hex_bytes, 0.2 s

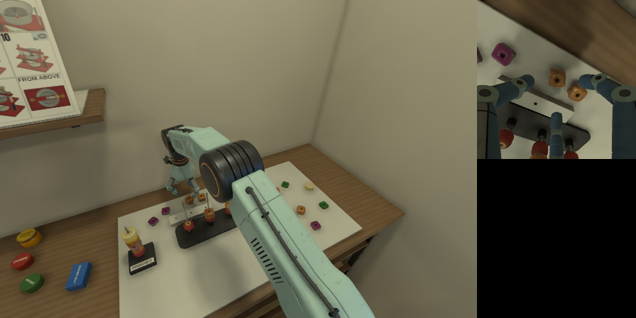R -210 609 577, 0 100 0, 91 0 42, 66, tips 0 -41 147, 36 21 147, -36 21 147. Base. Camera 695, 0 61 79, 100 0 0

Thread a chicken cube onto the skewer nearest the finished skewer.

80D8099848007FF8929BE8008417FF7CA7E080283F7D97FF800800800
